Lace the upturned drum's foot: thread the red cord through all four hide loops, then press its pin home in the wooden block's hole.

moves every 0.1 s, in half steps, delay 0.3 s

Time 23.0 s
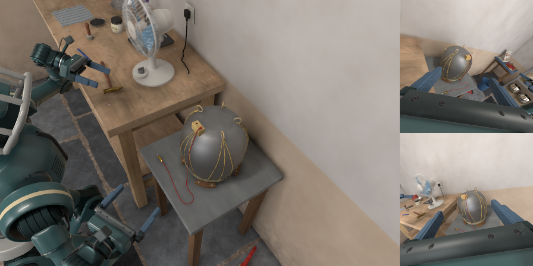C551 R465675337551507586586505449110e431747287 L418670449594528482490472405110e351717497

hold
R500496500 L500498500
R500488500e500488500 L500490500e500488500
R500478500e499478501 L500478500e500478500
R500468500e497468503 L500466500e499468499
R500460500e500460500 L500458500e500458500
R500452500e506452494 L500450500e504450501
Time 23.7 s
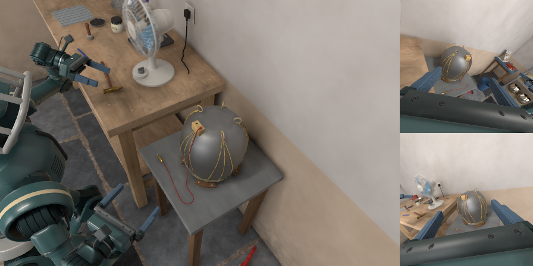C551 R465673337550507586586505449110e431744287 L418667449594528482490472405110e351715497

R500448500e508448491 L500450500e506448503
R500454500e504454496 L500454500e503454500
R500460500e500460500 L500458500e500458500
R500462500e497464503 L500462500e499462499
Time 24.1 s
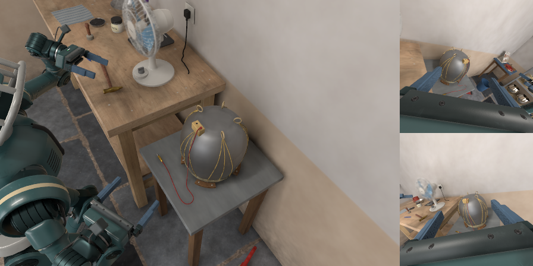C551 R465662337550507586586505449110e432734286 L418657449594528482490472405110e352704497

R500460500e499460501 L500462500e499462499
R500458500e500458500 L500458500e500460500
R500458500e501458499 L500456500e500456500
R500460500e499460501 L500460500e500460500
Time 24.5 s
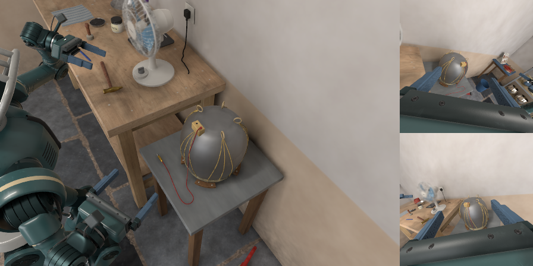C551 R465654337550507586586505449110e432725286 L418648449594529482490472405110e351695497

R500460500e499460501 L500460500e499460499
R500460500e499460501 L500460500e500460500
R500460500e500460500 L500460500e500458500
R500460500e500460500 L500460500e500460500
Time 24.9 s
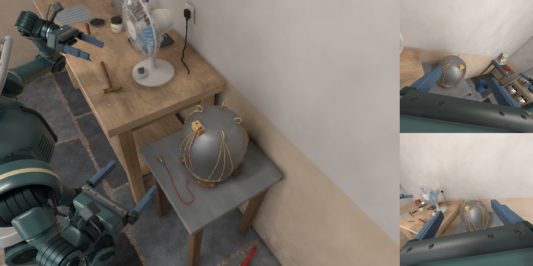C551 R465644337550507586586505449110e432716286 L418639449594529482490472405110e352686497

R500458500e500458500 L500458500e500458500
R500460500e499460501 L500460500e499460499
R500460500e499460501 L500460500e499460499
R500460500e499460501 L500460500e500460500
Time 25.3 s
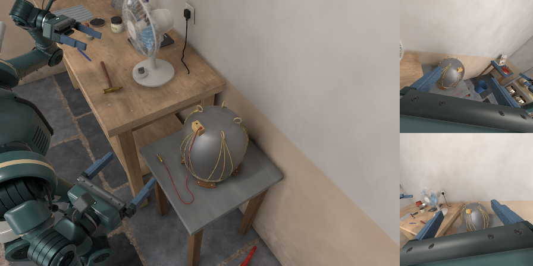C551 R465635337550507586586505449110e432707286 L418630449594529482490472405110e352677497

R500462500e497462503 L500462500e497462500
R500472500e492472509 L500472500e494472497
R500482500e493482507 L500482500e494482497
hold
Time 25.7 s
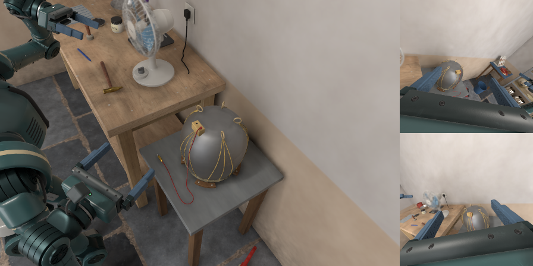C551 R465627337550507586586505449110e431698286 L418621449594529482490472405110e351669497

hold
hold
hold
hold
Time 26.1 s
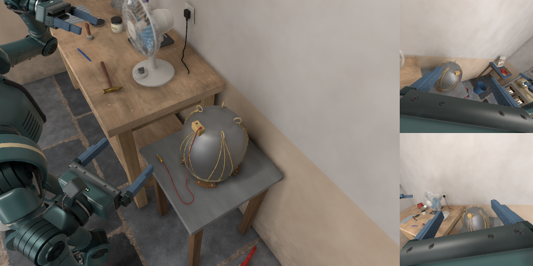C551 R465625337551507586586505449110e430696287 L418619449594528482490472405110e350667497

hold
B504496500
B511491501
B519485501
B526479501
B531474502
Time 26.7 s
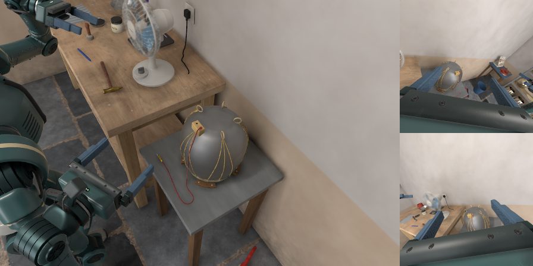C551 R466624337551507586586504449110e433696287 L419619449594528482490472405110e353666497

B536470502
B539468502
B541466502
B543464503
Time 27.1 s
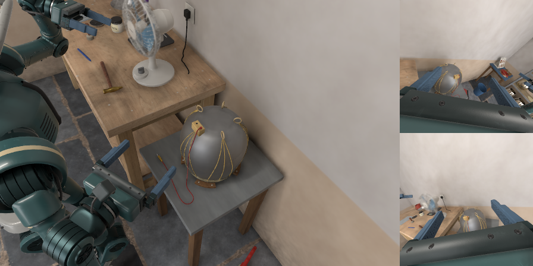C551 R482625335550507586586505450110e450696285 L434619448594528482490472404110e369666495

B543465503
B541466502
B538469502
B534472502
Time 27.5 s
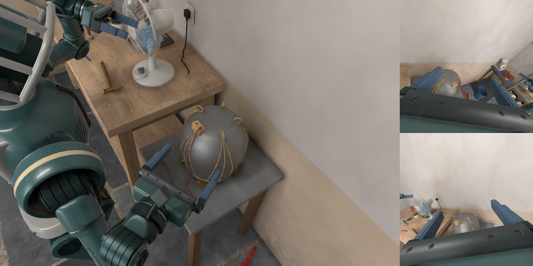C551 R505625333549507587587505450110e475696283 L457619445594528483491472404110e392666492

B528476502
B522481501
B516487501
B509493501
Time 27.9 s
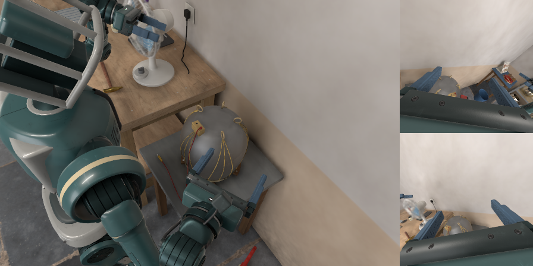C551 R527625332549507587587505451110e495696281 L478619444594529483492472404110e411666490

hold
hold
hold
hold
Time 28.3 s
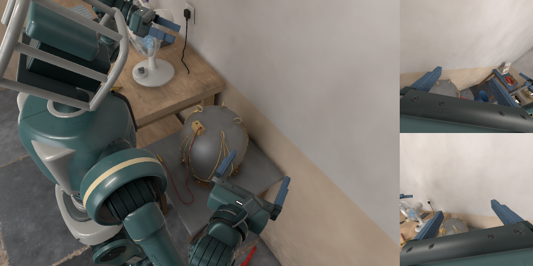C551 R535625331549507587587505451110e501696281 L485619443594529484492472404110e416666489

hold
Re507500507
Re523502522
Re533502535
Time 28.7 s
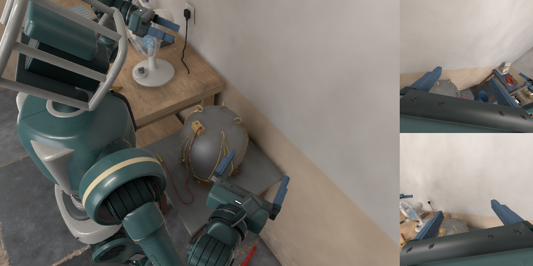C551 R534625331549507587587505451110e500696281 L484619443594528484492472404110e416666489

Re537500539
R500498500e539496541
R500500503499500501460e537494539 L500500500500500500460
R502508518492498503460e531490528 L500500500506504503460
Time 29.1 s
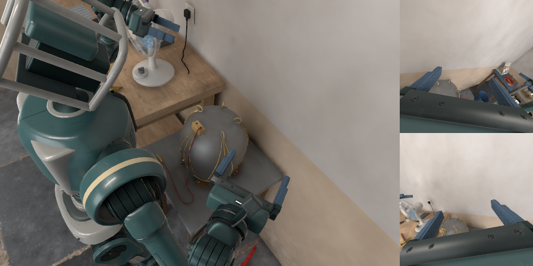C551 R534625331549507587587505451110e507696288 L485619443594529484492472404110e416666489

R503516537482494504460e520486503 L499502499511506506460
R505524552475492506460 L499502499517508508460
R505530561469490509460 L499502499520512511460
R505532564468488510460 L499504499521512513460
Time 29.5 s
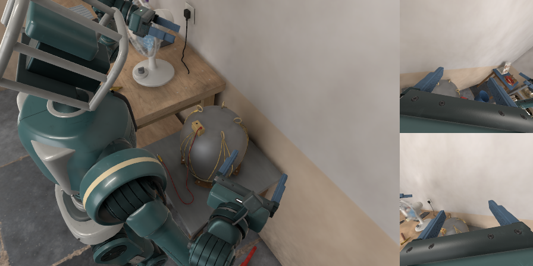C551 R534626334547511587588504452090e513694293 L485619443594530483491475404093e416665489

R505532564468488510460 L499506499521512513460
R505532564466488509500 L499506499523512511460
R502534564466488509500 L501506499521512510500
R498538565466488509500 L501506499521514510500
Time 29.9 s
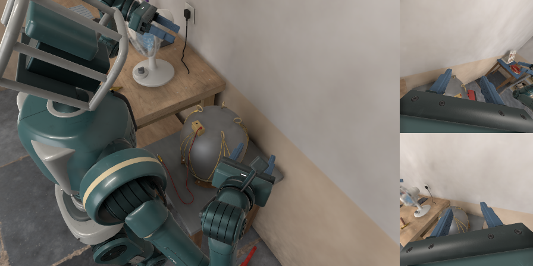C551 R536632347538534586591500459054e516686285 L484620443589541481485488402057e418659491

R494542567468486507500 L501506499521514513500
R491544564470486507500e537430502 L503508500521512513500
R487546562470488507500e551462550 L504508499521512510500e503476506
R478552568470486505500e553478572 L504510499520512508500e492472509
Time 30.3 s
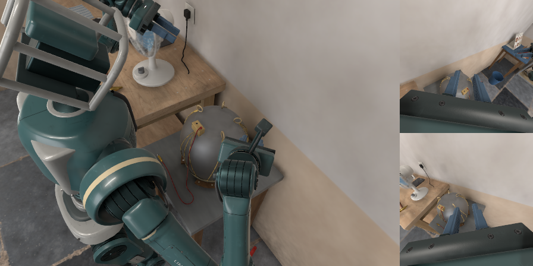C551 R536640362528558577595497468028e522668277 L484621442584551480475503403022e420654492

R467562574472484503500 L504512501521512510500e496472504
R457568570476484502500 L506512500521514510500e500476503
R451570561480484500500 L510512498521514510500e497470503
R444572554484484499500 L510516498521512510500e501476501
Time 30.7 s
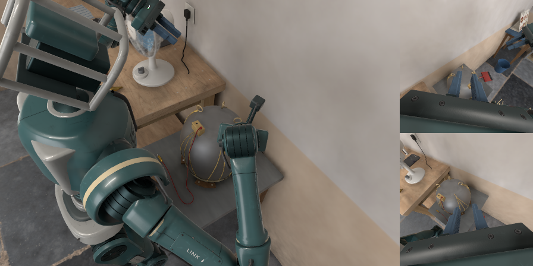C551 R532652376517575564598495479028e533662291 L485623442578560482466516407022e420648492

R440572550489486497500 L510518498521514510500e510484498
R435572546493486496500 L511518497521514510500e508484500
R435572543494486494500 L514520497520514508500e504476499
R434572542494486494500 L517522497521514507500e508482500
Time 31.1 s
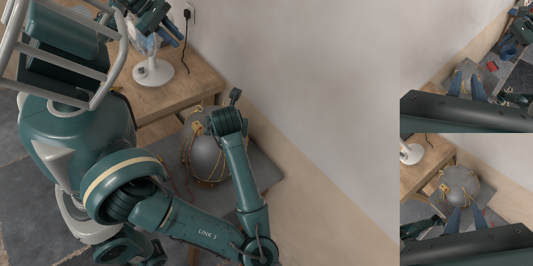C551 R521667389511584554599493491028e536668307 L487626442571569485455528415022e421644492

R437572542494486494500 L520524497521516507500
R435572543494486497500 L523526497521516507500
R437572542494486497500 L525530497520516508500e520494494
R435572540494486494500 L530534495521516507500e513486496
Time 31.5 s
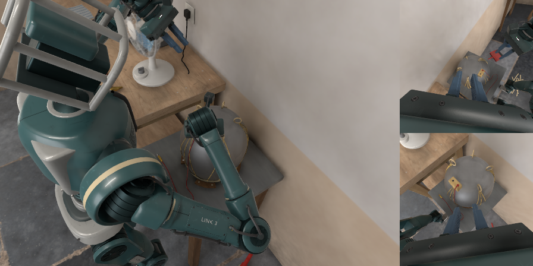C551 R507684399509586550599489502028e534677319 L491631441565575489444537426022e423640492

R434572542494486494500 L532538495521516507500e516492496
R437572542494488497500 L537542494520518505500e524504493
R437574542494488497500 L542548491518520504500
R437576542494486494500 L547554492518520504500
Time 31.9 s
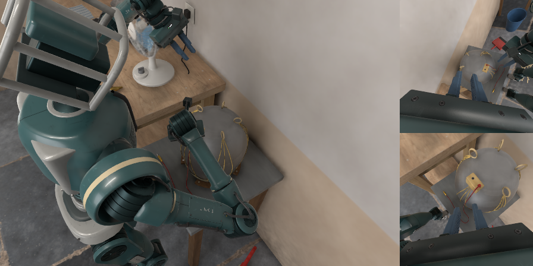C551 R493700408507588546598486513028e528685331 L497638440559580494434545440022e427638491

R440576542493486496500 L549556492518520504500
R444578540491486497500 L551556491518520504500
R448582539492484500500 L551556491518520504500
R455588537490484502500 L551556491518520504500
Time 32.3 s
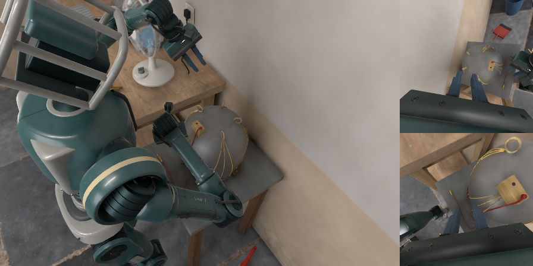C551 R479716418506590543596483523028e520691341 L506649439556583497424549457022e434642488

R462592533487484502500 L551556491517520503500
R471596530486482503500 L551556491517520503500
R478600529486482506500 L551556491518520504500
R485602524485482507500 L551556491518520504500
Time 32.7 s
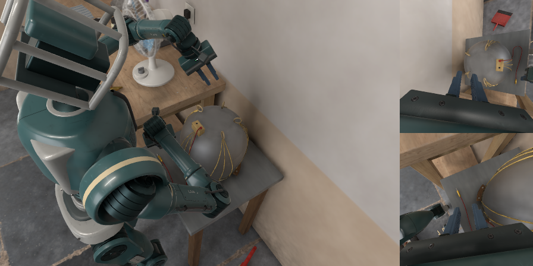C551 R468735426501593536593485535028e512696349 L517661437553585501417551476022e441645484

R493602521482482507500 L551556491518520504500
R499582516485486507500 L542546494514516503500
R503556508490492507500 L530530495510510501500
R503528503496496504500 L514514497
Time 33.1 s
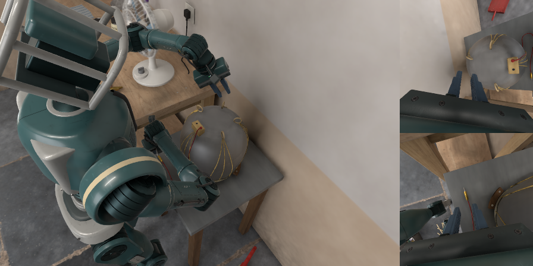C551 R463757431494597524587494549028e505698356 L529673435550586504414550496022e448648479

R503510500 L503506497500502500500
hold
hold
hold
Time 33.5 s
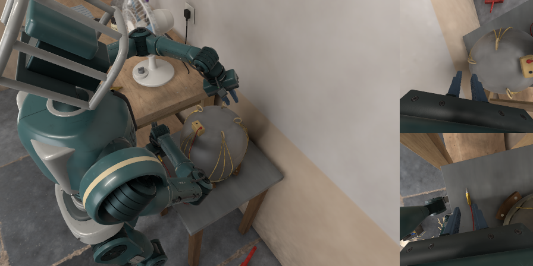C551 R463767433489598518584500554028e502698358 L534679434549587507413549505022e451649477

hold
R503512503500500500496
R506524506
R504534507500502500500
R504538507
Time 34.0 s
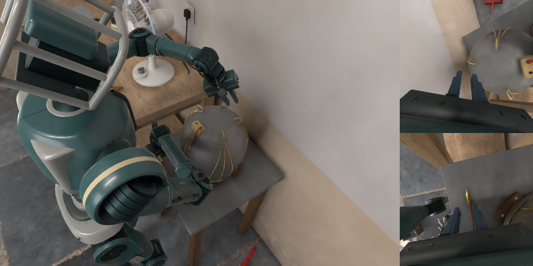C551 R463768433488598518584500554028e502698358 L534679434549587506413549505022e451649477

R503536506
R500528506
R499518504
R500512503
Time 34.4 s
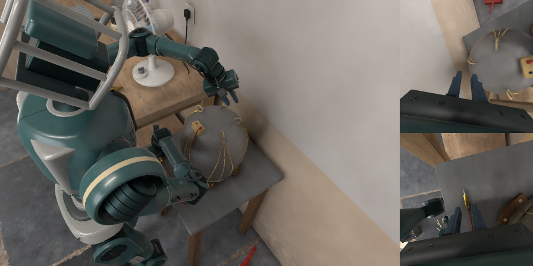C551 R464775434489598518585500553024e499699359 L534679434549587506413549505022e451649477

hold
hold
hold
R500500500499502499476
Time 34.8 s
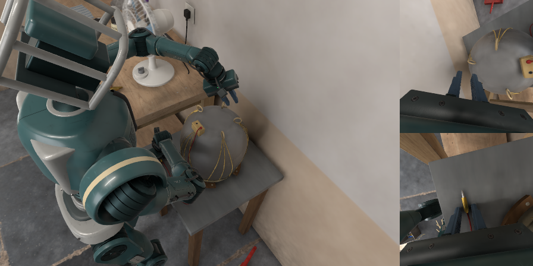C551 R464779435489598518585500553024e497700360 L534679434549587506413549505022e451649477

hold
R500500500500500500500
hold
R500500500
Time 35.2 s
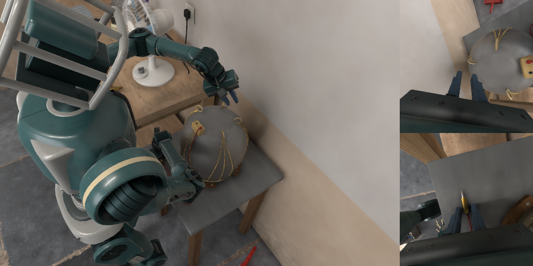C551 R464779435489598517585500552013e496700360 L534679434549587506413549505022e451649477

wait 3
R497484500 L503502497501506501500
R493466499e511502494 L503504494501512504500
R493450499501504501500 L503506489501518507500
R493440496501508501500 L503508486500522508500
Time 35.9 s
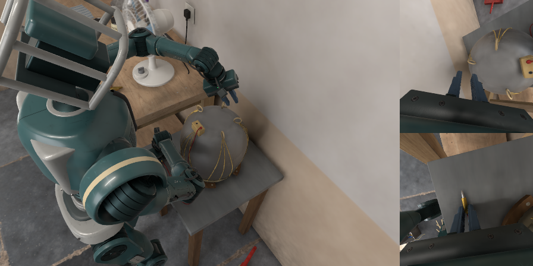C551 R464779435489598517585500552010e497700360 L534679434549587506413549505022e451649477

R497426492503518503500 L503508486500522508500
R501418487506528506500 L503508489500522508500
R504418484509532508500 L503508489501524507500
R506422486507534510500 L501508487501524507500
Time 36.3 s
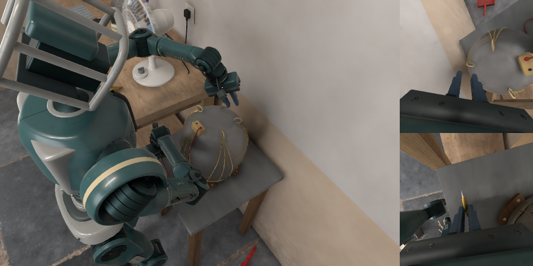C551 R463767435489598519587500549010e502699357 L535681432545589500412544518022e452649476

R506424486506534508500 L501510487500522508500
R506426486507534507500 L501508487502522510500
R510430484507534507500 L501508490502522510500
R511434483507534507500 L503508489500524508500
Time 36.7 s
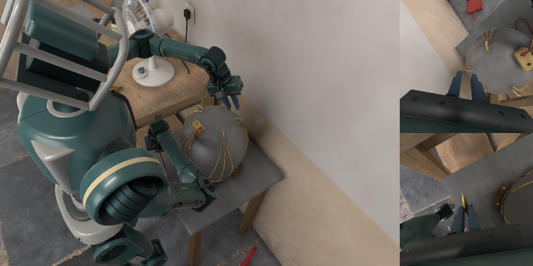C551 R464749432489596527596503526010e507699351 L535683429539592493414539534022e454649474

R514440480504534507500 L501508490500522508500
R517444480504536507500 L500508489501522507500
R520450477503536506500e511498489 L501508487501522507500
R521456476503534506500e523488491 L500508489500522508500
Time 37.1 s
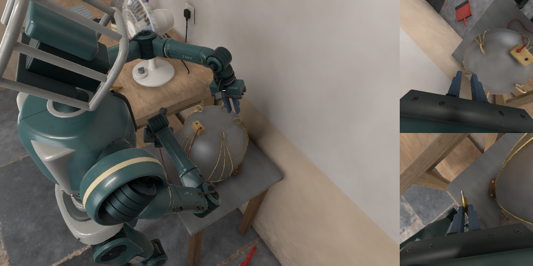C551 R466734428493594534600507501010e509700347 L536685426531594488419533548022e457649471

R524462476501534507500e528480491 L501508490500524508500
R525466474501534507500e530478490 L501508490502524510500
R525470471500534506500e530478490 L500508489502522510500
R528476469499534507500e530478487 L500508489501522507500
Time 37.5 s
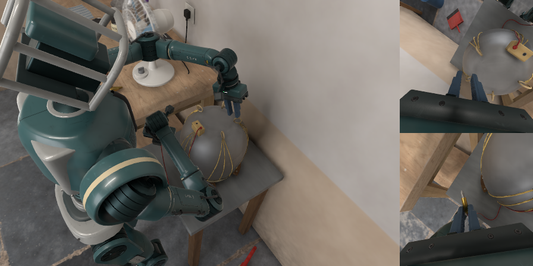C551 R471724423498593537596512476010e513698345 L536686424523596484427528562022e459649469

R531480469499536507500e530478484 L498510490501522507500
R532482470499536507500e530476484 L500512492500522508500
R535484470500534506500e530474481 L500510492500524508500
R538484473501534504500e529474476 L498510490500524508500
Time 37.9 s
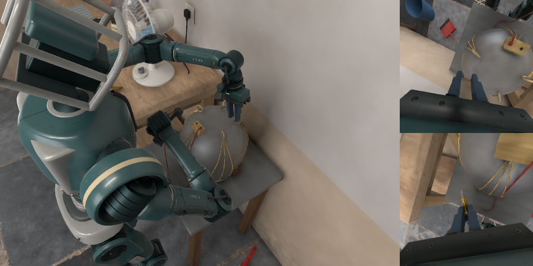C551 R477717417503593537586516451010e519693342 L536688422514597482437523574022e463648465

R542486477504534504500e529472473 L498512490499522507500
R546484481507534504500e528472469 L498514490499522507500
R554484488510532501500e521480464 L497514492500522508500
R557484494514532500500e512490462 L497512492500522508500
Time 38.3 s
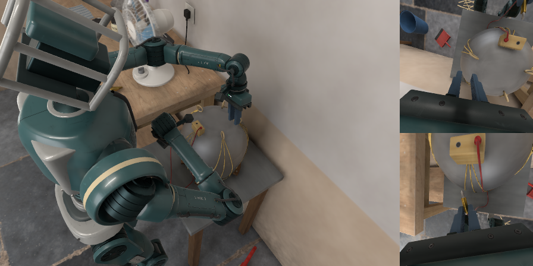C551 R484714410509593536569520431010e526687336 L536690420505598480450520584022e466648460

R562484499518530496500 L494514492499524507500
R567482506523528494500 L494518492496524507500
R568484513524524493500 L493520493496522507500
R565486519525520491500 L491520494497520506500
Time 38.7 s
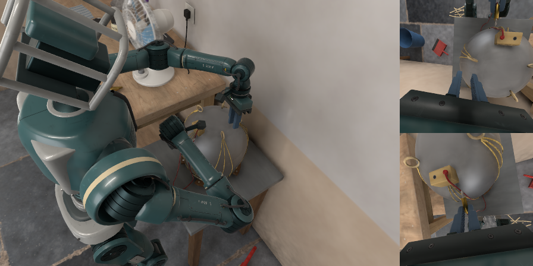C551 R496710408518590540550527418010e529684328 L535693418496598479463518591022e468649456

R551488516520514491500 L491516497497516506500
R534492511513510493500 L493512499499512504500
R518496507 L497506500499506501500
R506498503503502500500
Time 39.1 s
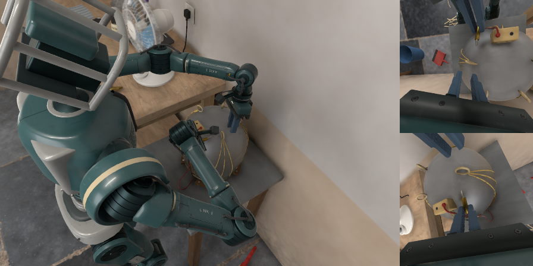C551 R511707411531580551538539416010e530684321 L533698416488597478478519596022e470650453

L500500500
hold
hold
hold
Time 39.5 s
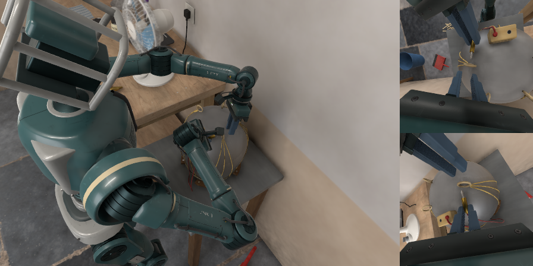C551 R514706412535577553536542416010e529684320 L533699416485596478482519596022e470651453

R499502501
hold
R499500501
hold
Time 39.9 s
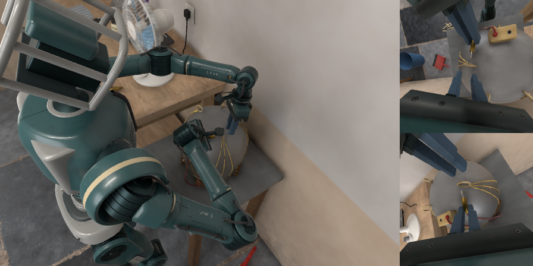C551 R514706412535577553536542416010e529684320 L533699416486596478481519596022e470651453

hold
hold
hold
hold
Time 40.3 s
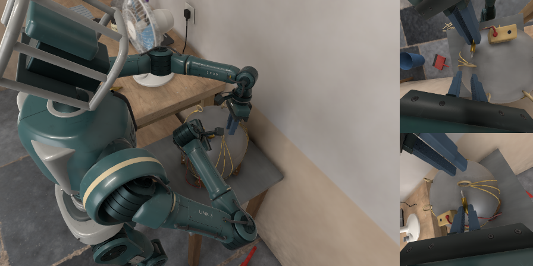C551 R514706412535577553536542416010e529684320 L533699416486596478481519596022e470651453

hold
hold
hold
hold
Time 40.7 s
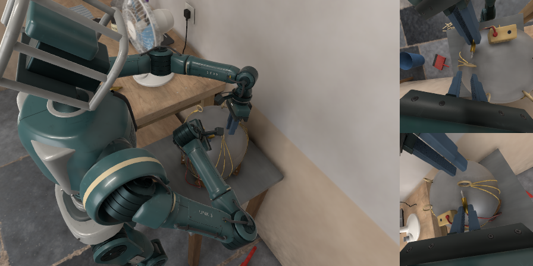C551 R514706412535577553536542416010e529684320 L533699416486596478481519596022e470651453

hold
hold
hold
hold
